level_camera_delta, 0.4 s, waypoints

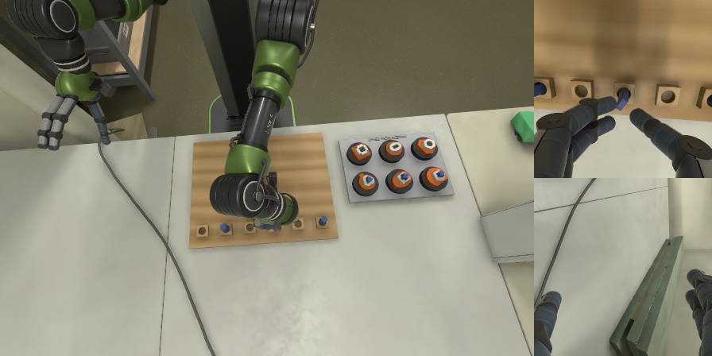R -436 487 282, -15 53 -84, -10 -85 -52, 126, tips 0 -75 146, 12 74 147, -12 74 147. L -18 653 131, -7 100 0, 100 7 1, 14, tips 0 16 146, 12 -15 147, -12 -15 147. Base. Camera 742, -5 93 35, 100 6 0

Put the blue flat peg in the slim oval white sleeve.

R500500500i500500500m500500500 L500526500500501500499t500500500i500500500m500501499 B500500500
